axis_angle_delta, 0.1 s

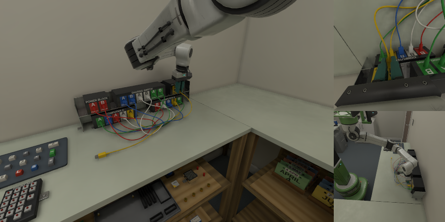R 879 -251 125, 20 0 -98, 0 100 0, 14. Base. Camera 167 245 419, 78 -44 -45, -51 -86 -3

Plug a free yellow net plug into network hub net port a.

position: 0.2 0.0 0.0; gripper: 0.0
base: 0.0 0.0 0.0
